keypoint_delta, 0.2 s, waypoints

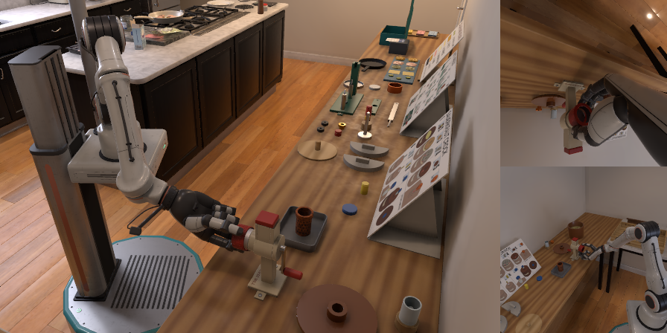R -24 668 745, 87 -10 -48, 32 86 40, 50, tips 22 28 176, 34 100 178, 9 100 178, -14 61 80, -31 59 73. Base. Camera 789, 0 53 85, 100 0 0

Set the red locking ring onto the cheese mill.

R506506501501506504495480490t502536490i498481496m499484495r500500500l501499501
